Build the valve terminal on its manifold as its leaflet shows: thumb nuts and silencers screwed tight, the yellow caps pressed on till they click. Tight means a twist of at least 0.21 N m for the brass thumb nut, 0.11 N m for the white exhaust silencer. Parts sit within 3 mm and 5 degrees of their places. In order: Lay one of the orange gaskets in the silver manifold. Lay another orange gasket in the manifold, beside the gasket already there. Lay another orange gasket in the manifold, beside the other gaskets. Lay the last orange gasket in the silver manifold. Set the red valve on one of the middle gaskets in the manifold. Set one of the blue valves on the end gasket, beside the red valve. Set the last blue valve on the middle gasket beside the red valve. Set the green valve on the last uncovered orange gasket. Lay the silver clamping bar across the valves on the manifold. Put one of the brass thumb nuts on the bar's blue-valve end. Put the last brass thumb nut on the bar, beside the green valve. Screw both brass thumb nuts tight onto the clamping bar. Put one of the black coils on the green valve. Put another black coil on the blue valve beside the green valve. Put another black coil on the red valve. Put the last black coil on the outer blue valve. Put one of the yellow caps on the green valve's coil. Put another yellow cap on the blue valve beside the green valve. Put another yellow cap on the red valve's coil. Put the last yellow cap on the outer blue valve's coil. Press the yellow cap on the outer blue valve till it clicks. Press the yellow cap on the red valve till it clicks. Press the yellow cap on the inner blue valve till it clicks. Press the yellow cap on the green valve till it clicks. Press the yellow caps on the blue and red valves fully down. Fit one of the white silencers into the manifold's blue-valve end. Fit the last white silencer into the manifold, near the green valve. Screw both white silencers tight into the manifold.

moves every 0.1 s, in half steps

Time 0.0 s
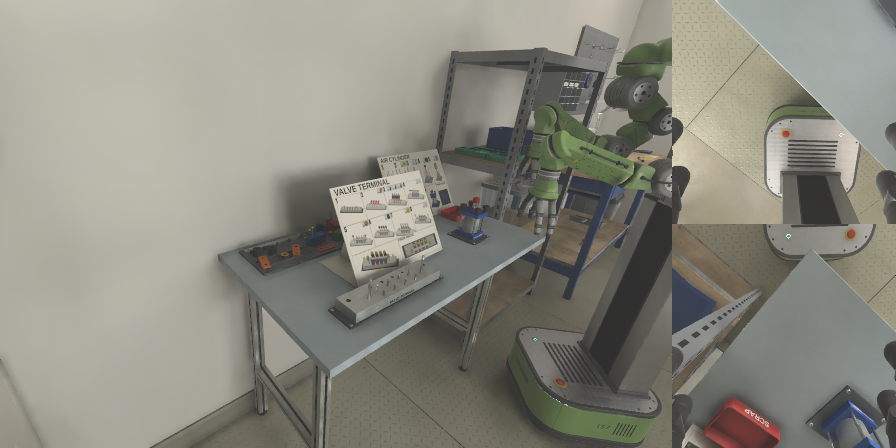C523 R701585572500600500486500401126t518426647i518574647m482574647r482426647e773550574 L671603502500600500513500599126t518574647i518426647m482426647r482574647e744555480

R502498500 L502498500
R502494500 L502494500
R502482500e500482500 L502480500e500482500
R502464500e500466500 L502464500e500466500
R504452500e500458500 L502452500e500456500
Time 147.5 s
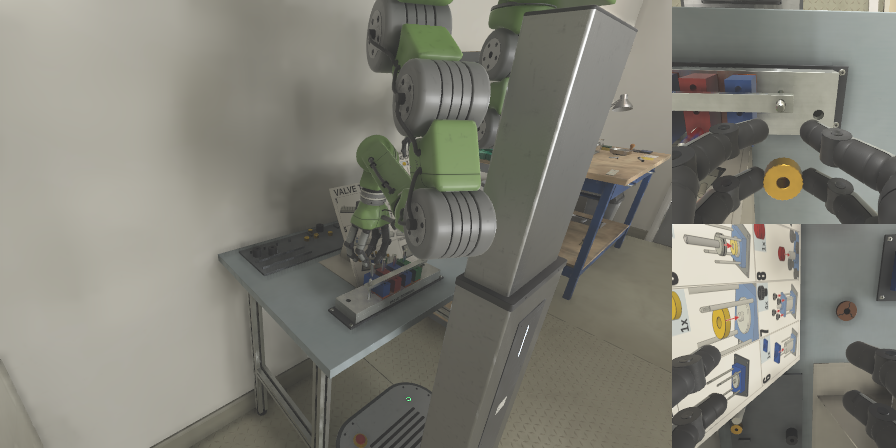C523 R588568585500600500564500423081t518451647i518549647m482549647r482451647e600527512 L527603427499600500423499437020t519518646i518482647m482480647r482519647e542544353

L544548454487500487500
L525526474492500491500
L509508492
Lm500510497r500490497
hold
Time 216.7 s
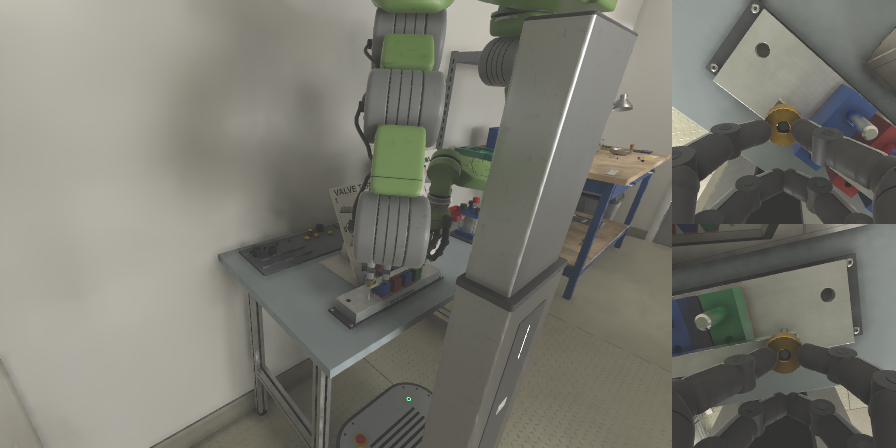C523 R573612457499600502589500546012t517488645i518516645m482506645r482497645e644557486 L534612425499600500521500598012t520511645i518484645m482496645r482505645e522546350

R498512496497526497500t502527484i500459474m500461470r500539469 Lt498472483i500542473m500539468r500461469
Ri500458473m500460469r500540468 Li500543472m500540467r500460468
R500512497496506499500t502528483i500457472m500459468r500541467 Lt498471482i500544471m500541466r500460467
Rt502529482i500456471m500459466r500541465 Lt498470481i500545470m500541465r500459466
Ri500455470m500458465r500542464
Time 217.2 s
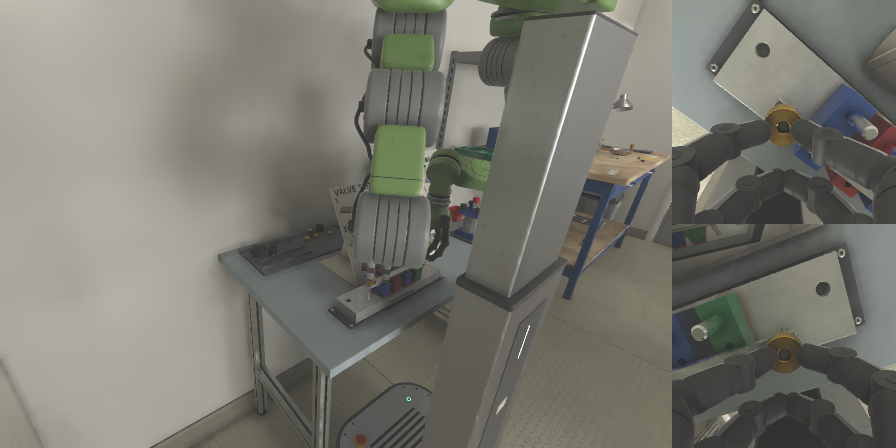C523 R572612457499600501593501537012t517488645i518516645m482506645r482497645e643557485 L534612425499600500521500598012t520511645i518484645m482496645r482505645e522546350

Ri500456471m500458466r500541465 L498512499t498471482i500544471m500541466r500459467
R500506497t501520489i500466481m500470479r500529478 L498508499t499480488i500534481m500529478r500471479
R500502497t501501498i500490496m500497496r500501496 L498502499t499499498i500510496m500502496r500498496
R500500497t501487501i500509501m500518501r500479501 Lt499514501i500491501m500480501r500519501
Rt501484502i500512502m500521502r500477502 L499500502t499516502i500487502m500478502r500522502
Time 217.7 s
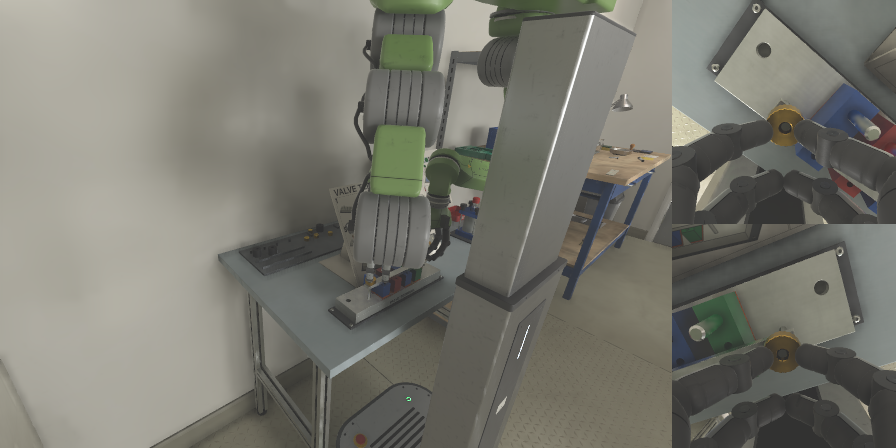C523 R573612457500600500593500536018t518482645i518517645m482512645r482489645e644557485 L534612425499600499522501598018t519517645i518483645m482489645r482512644e523546349

Rt501484502i500515502 Lt499517503i500485502
Rt501494501i500508501m500510501 Lt499507501i500492501
Ri500502500 Lt499501500i500498500
Lt500498500
Rt500501500
L500502500i500501500
hold
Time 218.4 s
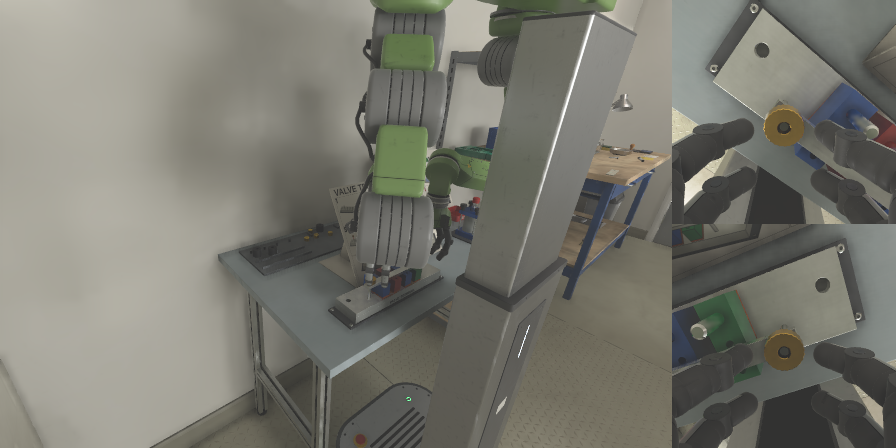C523 R573612456499600500593501536039t519473647i518527647m482527647r482473647e644557485 L534612425500600500523500597039t519527647i518473647m482474647r482527646e524546349

R500502503
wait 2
R500500500
hold
R496484505502506501500 L496484505503498503500
R493458512507514504500 L491456514506494505500
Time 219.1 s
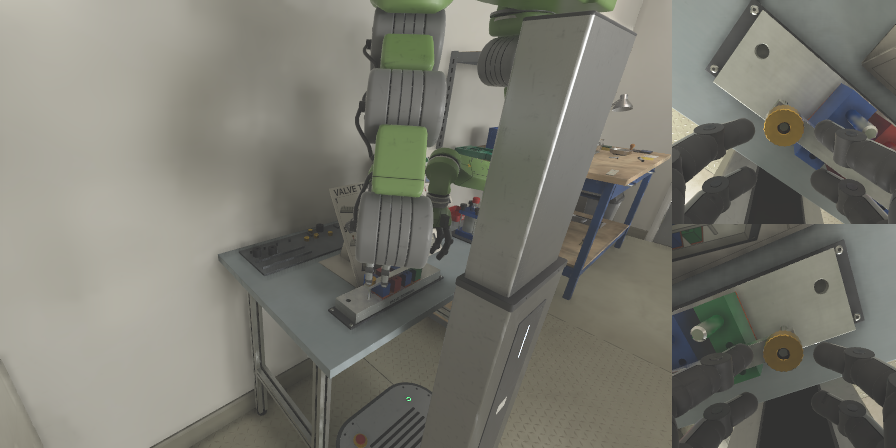C523 R572610457499600500594501534039t519473646i518527647m482527647r482473647e644557485 L533611426499600501522500597038t519527647i518473647m482474647r482527646e523546349

R484434528520534514500 L480430527514486509500
R469420550537562528500 L466412547524478518500e479490506
R460412563543582539500e455490522 L457404561530470520500e475496508
R455410569541588545500 L452402570530468517500
R451412571537590549500 L448402571527468512500
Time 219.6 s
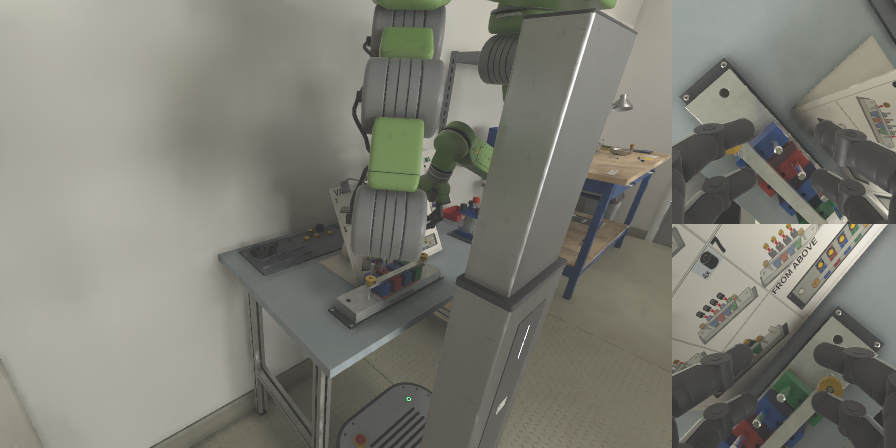C523 R565591470484594531597521487038t519473646i518527647m482527647r482473647e636554489 L525590437485597519505482598038t519527647i518473647m482474647r482527646e523545353

R451410574533592551500 L448400571525468508500
R451414577525590555500 L446404574520468504500
R449418580518586559500 L442410579516468500500
R445426584507584558500 L437418585514468496500
R443436590492580550500 L429430591512468492500
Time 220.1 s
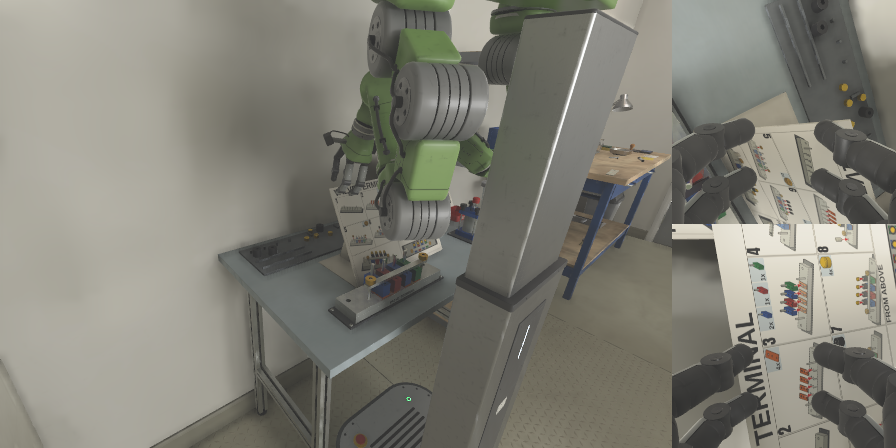C523 R549565493485574565528567431038t519473646i518527647m482527647r482473647e623552476 L508561460474592530473463589038t519527647i518473647m482474647r482527646e537549381

R439452598475578542500 L419448597511468491500
R434468604459574533500 L412468599511468491500
R436498608451568521500 L402484585509472492500
R445540603445560509500 L387494560506478492500
R462576586444548498500 L375498528502482491500
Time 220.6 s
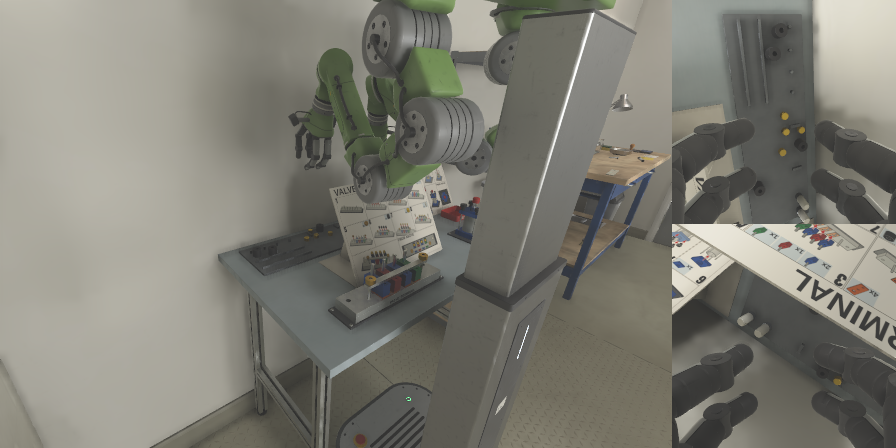C523 R535561518502591542464540416038t519473646i518527647m482527647r482473647e594542475 L485553482475592529448462577038t519527647i518473647m482473647r482527646e527545414

R480602564449532486500 L370498496499488492500
R494620542454518477500 L373498471498492496500
R502626525459508474500 L377498454500496500500
R507628516462504471500 L380498444500500500500
R508628512465502470500 L380500441496500499500e439466501
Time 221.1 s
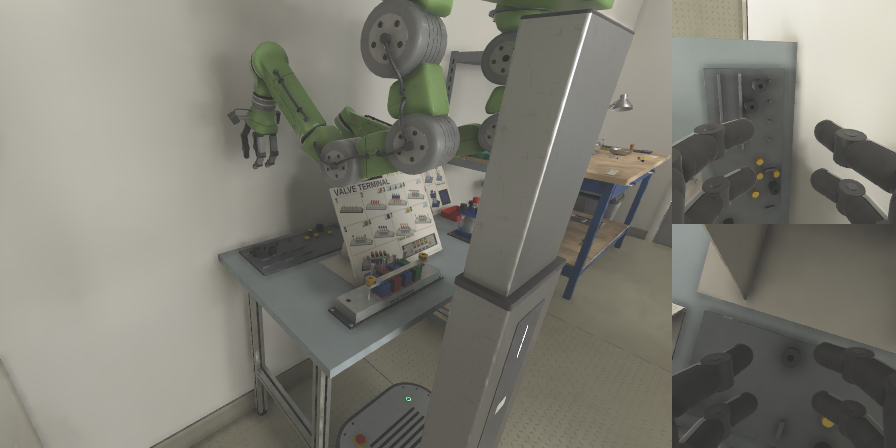C523 R532596531531595492448509415038t519473646i518527647m482527647r482473647e576541492 L447553476479594526439467572038t519527647i518473647m482473647r482527646e510540423

R507614511468500476500 L379500443493500496500
R506592508474498481500 L379500443490500494500
R506558505483498489500 L382500445485500490500
R506524502 L385500448479500485500
R504504498 L396498452476500482500e397412520
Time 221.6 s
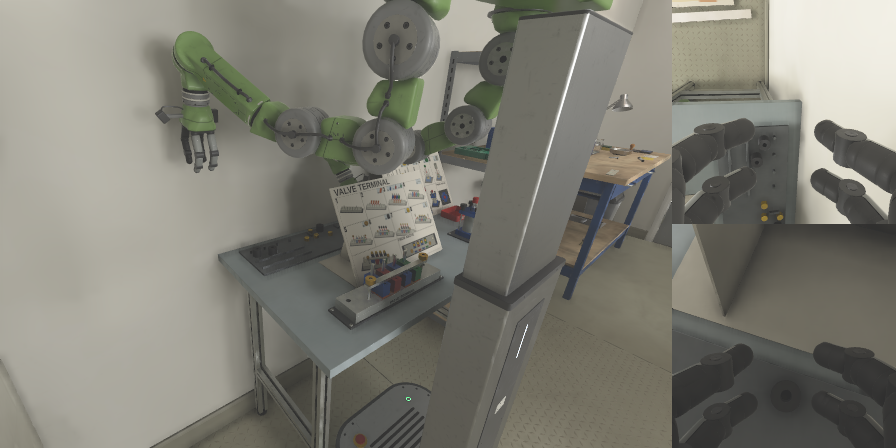C523 R533616532546584473450500414038t519473646i518527647m482527647r482473647e564545503 L413554460490599513437484576038t519527647i518473647m482473647r482527646e485523425

R505500497502500501500e501502498 L416496461476500482500e408412522
L444496474481500489500e432438519
L478498489
hold
L506498502
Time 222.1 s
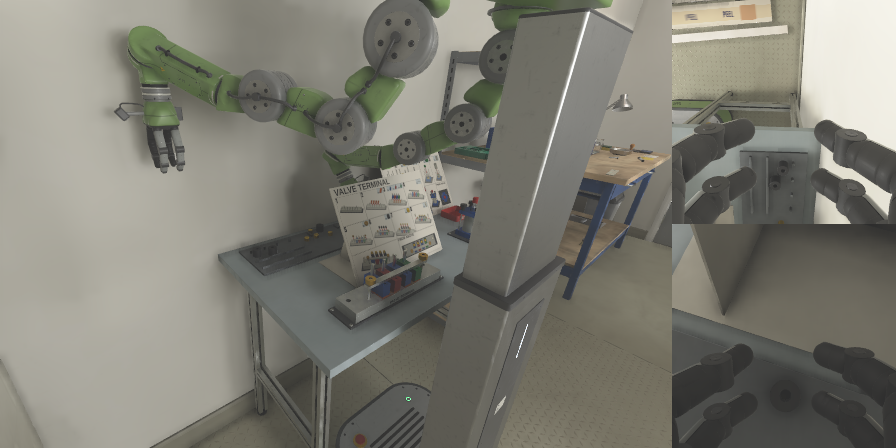C523 R533616532546585474450500414038t519473646i518527647m482527647r482473647e564545503 L400554453501600500436500577038t519527647i518473647m482473647r482527646e471510428

hold
hold
hold
R503496497 L504500501
L506498500
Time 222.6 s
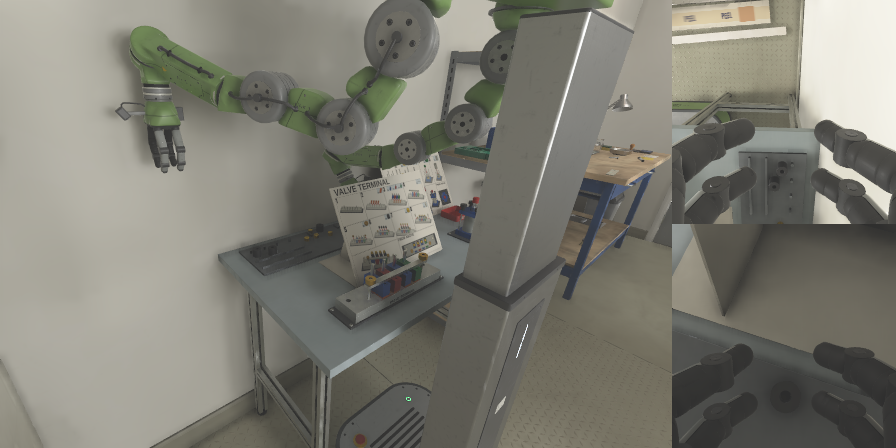C523 R533616532546585474450500414038t519473646i518527647m482527647r482473647e564545503 L400554453500600500436500577038t519527647i518473647m482473647r482527646e471510428

hold
R506498500
hold
hold
R504516498
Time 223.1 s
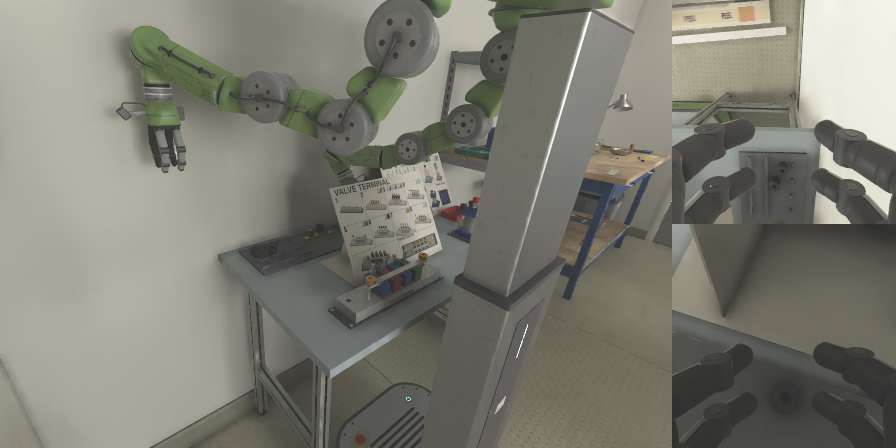C523 R533616532546585474450500414038t519473646i518527647m482527647r482473647e565545503 L400554453500600500436500577038t519527647i518473647m482473647r482527646e471510428

R504536498
R504544498
R503544500
R503536500
R503524500500502503500
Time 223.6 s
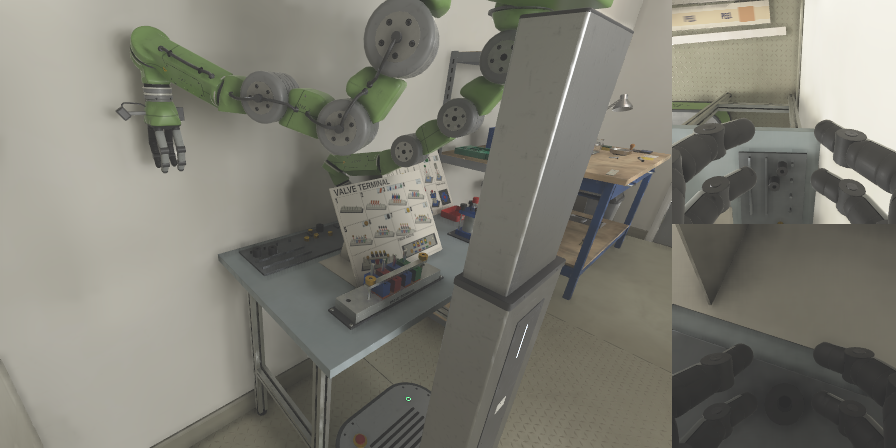C523 R533627532547584473450500414038t519473646i518527647m482527647r482473647e562547504 L400554453500600500436500577038t519527647i518473647m482473647r482527646e471510428

R504512498
hold
hold
hold
hold
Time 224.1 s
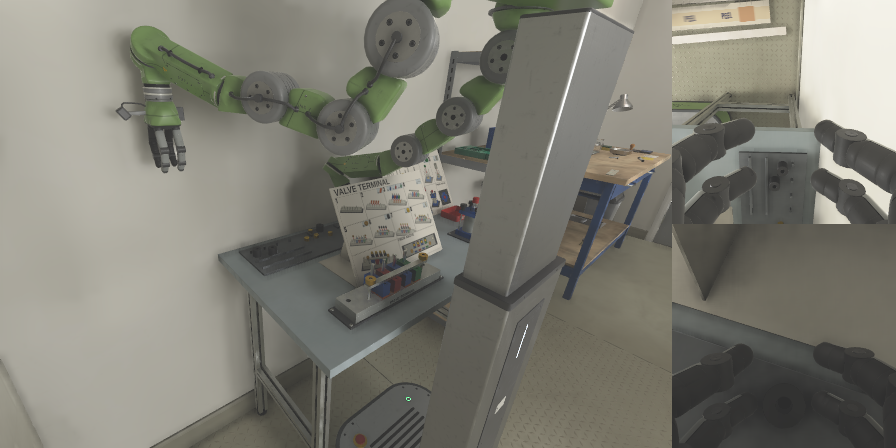C523 R533629532545585473449500414038t519473646i518527647m482527647r482473647e562548505 L400554453500600500436500577038t519527647i518473647m482473647r482527646e471510428

hold
hold
R504498501
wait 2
Rt500501500i500498500m500498500r500502500
Rt500505500i500495500m500495500r500505500
Rr500505500
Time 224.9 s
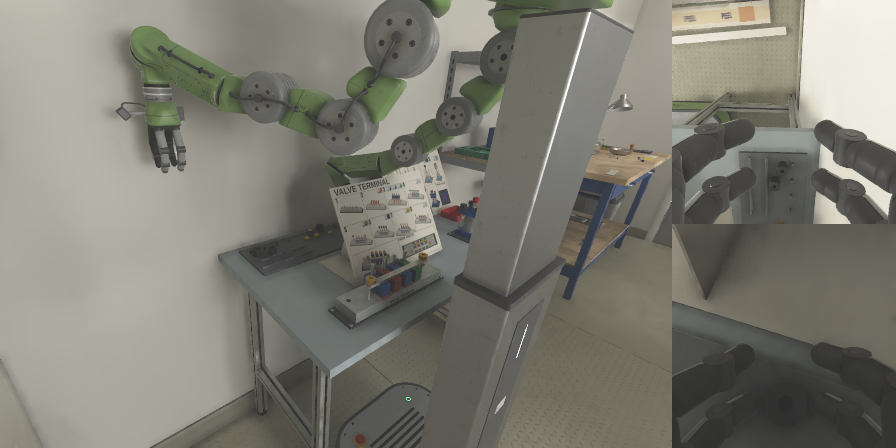C523 R533629532545585473449500414033t519476646i518525647m482524647r482476647e562548505 L400554453500600500436500577038t519527647i518473647m482473647r482527646e471510428

Rt500505500i500495500m500495500r500505500
Rt500505500i500495500m500495500r500505500
Rt500501500i500499500m500498500r500502500
Rt500504499i500493498m500493498r500508498
Rt500508497i500487496m500486495r500515495
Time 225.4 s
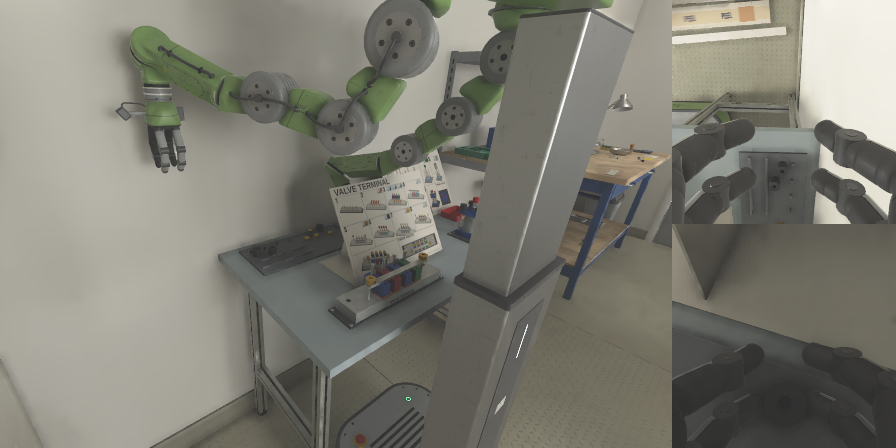C523 R533629532545585473449500414021t519481646i518518646m482521647r482480647e562547505 L400554453500600500436500577038t519527647i518473647m482473647r482527646e471510428

Rt500512495i500482493m500480492r500520492
hold
Rt500495503i500508503m500498500r500501500
R503496500r500501500
R503492500r500502500
